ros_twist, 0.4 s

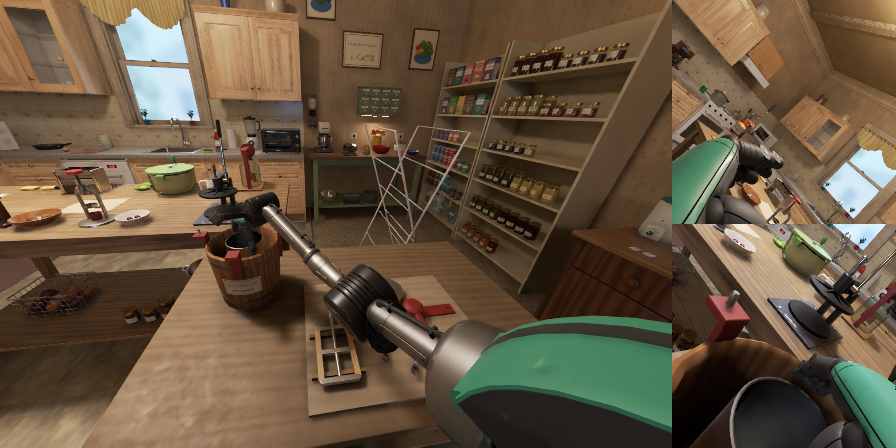R 749 -215 995, 20 4 -98, 98 5 20, 96, tips 15 -26 115, 21 120 115, 4 120 117, -12 120 114, -28 115 94. L 531 252 1245, 83 -54 9, -51 -82 -25, 96, tips 15 12 123, 21 -106 124, 4 -106 125, -13 -107 122, -28 -104 102. Base. Head -36 23. Camera 98 -83 1371, 71 -54 -45, -59 -81 3

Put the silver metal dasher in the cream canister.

right_twist: {linear: {x: -0.001, y: 0.000, z: 0.036}, angular: {x: 0.00, y: -0.02, z: 0.00}}
right_gripper: {position: 0.096}
right_thumb: {thumb_x: 0.000, thumb_y: 0.000, thumb_z: 0.000}
right_index: {index_x: 0.000, index_y: 0.000, index_z: 0.000}
right_middle: {middle_x: 0.000, middle_y: 0.000, middle_z: 0.000}
right_ring: {ring_x: 0.000, ring_y: 0.000, ring_z: 0.000}
right_little: {little_x: 0.000, little_y: 0.000, little_z: 0.000}
left_twist: {linear: {x: 0.000, y: 0.000, z: 0.000}, angular: {x: 0.00, y: 0.00, z: 0.00}}
left_gripper: {position: 0.096}
left_thumb: {thumb_x: 0.000, thumb_y: 0.000, thumb_z: 0.000}
left_index: {index_x: 0.000, index_y: 0.000, index_z: 0.000}
left_middle: {middle_x: 0.000, middle_y: 0.000, middle_z: 0.000}
left_ring: {ring_x: 0.000, ring_y: 0.000, ring_z: 0.000}
left_little: {little_x: 0.000, little_y: 0.000, little_z: 0.000}
cmd_vel: {linear: {x: 0.000, y: 0.000}, angular: {z: 0.000}}
head: {pan: 0.00, tilt: 0.00}
